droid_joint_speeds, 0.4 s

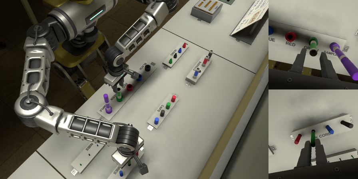R joints 91 49 -98 75 -88 83 -149, 528 -328 123, 0 0 -100, -9 -100 0, 11. L joints 105 -8 -109 100 -78 67 -76, 294 -103 117, 0 0 -100, 1 -100 0, 33. Torso joints 361. Base. Camera 667 -479 906, -33 43 -84, 80 60 0

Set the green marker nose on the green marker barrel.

[0.14, 0.18, 0.05, 0.75, 0.00, 0.14, 0.55, 0.92, 0.09, 0.50, -0.09, 0.42, -0.08, -0.06, 0.19, 0.72, 0.000, 0.000, 0.000, 0.000]
